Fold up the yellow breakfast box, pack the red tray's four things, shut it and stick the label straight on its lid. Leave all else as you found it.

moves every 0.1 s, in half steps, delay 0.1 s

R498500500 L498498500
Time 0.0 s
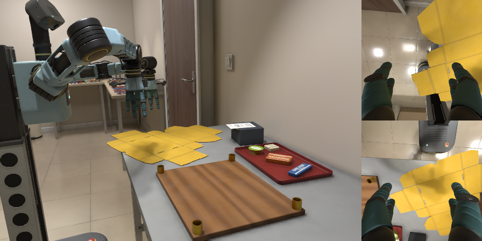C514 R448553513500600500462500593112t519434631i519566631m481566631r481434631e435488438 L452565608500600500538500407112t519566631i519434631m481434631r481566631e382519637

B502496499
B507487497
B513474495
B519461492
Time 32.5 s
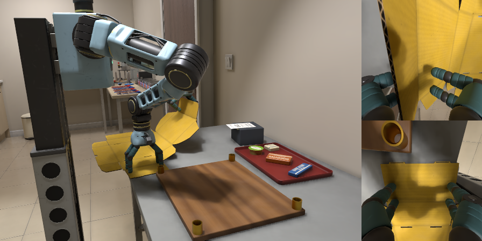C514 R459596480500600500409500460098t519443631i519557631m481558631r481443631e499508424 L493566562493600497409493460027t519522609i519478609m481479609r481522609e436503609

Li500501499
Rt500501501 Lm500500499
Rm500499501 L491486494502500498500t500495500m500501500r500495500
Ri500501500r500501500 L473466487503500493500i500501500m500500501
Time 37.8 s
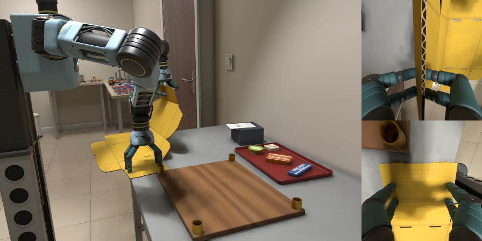C514 R458596479499600500409499459096t519443631i519555632m481557632r481442631e469498417 L474548554505600502409505460000t519501606i519486606m481486606r481501605e412497602

R541516492 L547502492500502500500 B484507502
R542516494i500503500 L547500492 B484507502
R541516492t500502501 L547502492 B484507502
R544516493i500504500 L547502492 B484508501
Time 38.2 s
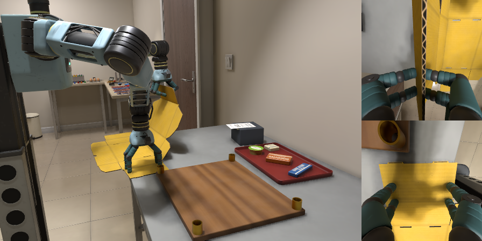C514 R458596479500600500409500459096t519443631i519555632m481557631r481442631e462497417 L474548554504600502409505460000t519501606i519486606m481486606r481501605e409497598

R542516494 L547500492 B484507501
R542516494 L545500493 B485507501
R539516492502504500500i500505499r500502500 L545502493 B485507502
R539516492 L544502493 B486507502
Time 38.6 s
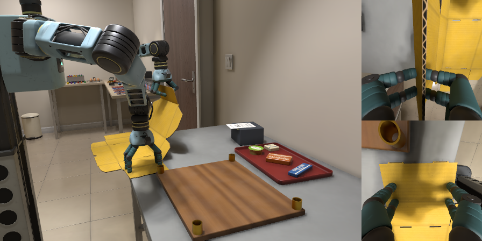C514 R458596480500600500409500459096t519443631i519556632m481557631r481443631e455496418 L474548554504600502409505459000t519501607i519486606m481486606r481501605e406497593

R535516493m500501499 L542502494 B486506501
R533516493i500504499 L540502494502502498500 B487505501
R533516493t500501500e504500509 L538500494 B488505501
R529516494 L535500493i500506496e522488467 B489505501
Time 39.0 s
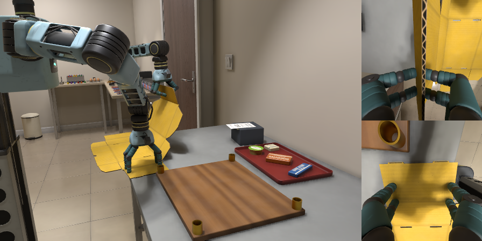C514 R458596480500600500409500460098t518444631i519558631m481558631r481443631e450495419 L474548554505600502409505459000t519501606i519486606m481486606r481501606e404496588

R527516492 L533500493500502500500 B490505501
R525516493t500500501m500499501r500500501 L529500494 B491504501
R521516494500502502500 L525502495 B492504501
R519516494t500499500 L524500495 B493503501
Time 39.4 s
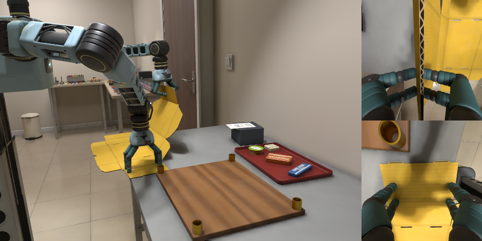C514 R458596480501600500409501460098t518444632i519558631m481559631r481444631e446494420 L474548554505600502409505460000t519501606i519486606m481486606r481501605e402494584

R517516494i500502500m500498501 L520502496 B494503501
R513516495r500499500 L518502496 B496502500
R509516496t500499500i500500501 B497501500
R505516497t500498500 L509500496
